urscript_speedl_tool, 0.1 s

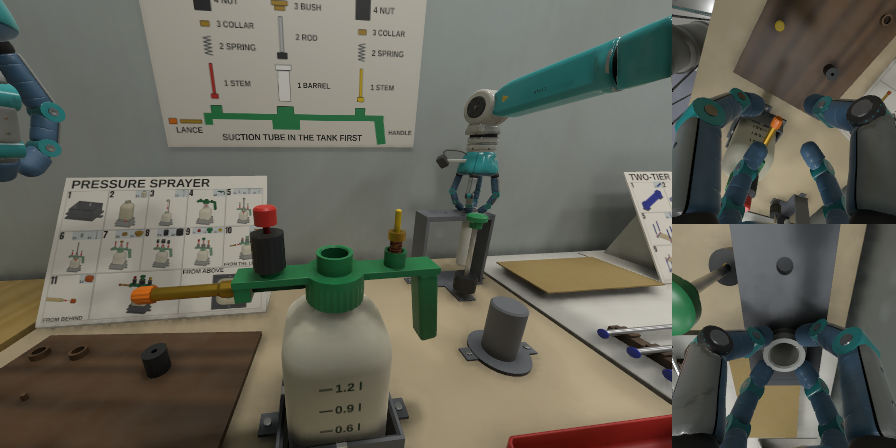R 323 127 547, 1 100 0, 63 0 78, 28, tips 0 -20 123, 21 0 123, 0 21 123, -21 0 124. L -239 6 154, 0 100 0, -98 0 19, 44, tips 0 29 123, 28 0 123, 0 -28 123, -28 0 123. Base. Head -23 17. Camera 320, 0 30 96, 100 0 0

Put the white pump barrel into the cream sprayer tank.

speedl(in_tool([0.000, 0.000, 0.000, 0.00, 0.00, 0.00]), a=5) # right
rq_move(232) # right
set_thumb([0.000, 0.043, -0.019]) # right
set_index([-0.068, 0.000, -0.032]) # right
set_middle([0.000, -0.071, -0.035]) # right
set_ring([0.067, 0.000, -0.035]) # right
speedl(in_tool([0.000, 0.000, 0.000, 0.00, 0.00, 0.00]), a=5) # left
rq_move(166) # left
set_thumb([0.000, 0.000, 0.000]) # left
set_index([0.000, 0.000, 0.000]) # left
set_middle([0.000, 0.000, 0.000]) # left
set_ring([0.000, 0.000, 0.000]) # left
set_base([0.000, 0.000, 0.00])
set_head([0.00, 0.00])
